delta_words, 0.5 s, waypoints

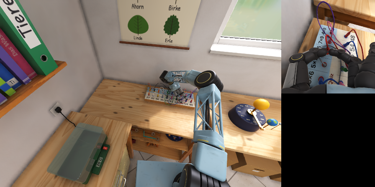R 427 847 836, 71 69 -9, -5 -8 -100, 4, tips 0 -16 158, 30 125 157, 0 12 161, -30 126 156. Base. Camera 932, 0 72 70, 100 0 0

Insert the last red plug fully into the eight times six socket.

R left 1 down 8 near 1 tipaway 2 cw 3 tipright 1 close 4t500515490i500499500m500475483r500500500 B500500500
